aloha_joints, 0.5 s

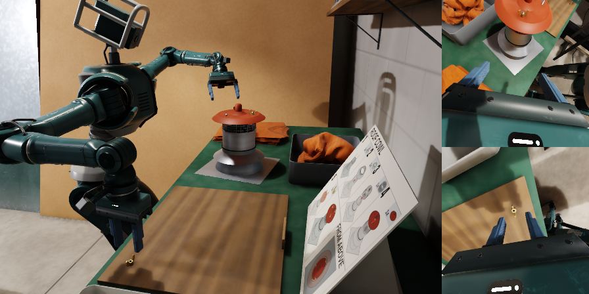R joints 102 123 -100 101 -97 92 94, 175 -625 882, -1 0 -100, -91 42 1, 42. L joints 129 63 -124 109 -38 55 -54, 441 173 1056, 11 -71 -69, -99 -15 1, 104. Torso joints 347. Base. Camera 362 -1238 1311, 4 94 -33, 100 -5 -3
[2.255, 1.103, -2.160, 1.896, -0.659, 0.958, -0.938, 0.94, 1.784, 2.141, -1.753, 1.769, -1.685, 1.603, 1.638, 0.38, 0.347, 0.000, 0.000, 0.000]

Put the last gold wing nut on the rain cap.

[2.256, 1.103, -2.160, 1.896, -0.659, 0.958, -0.938, 0.94, 1.778, 2.144, -1.796, 1.762, -1.696, 1.551, 1.632, 0.38, 0.347, 0.000, 0.000, 0.000]
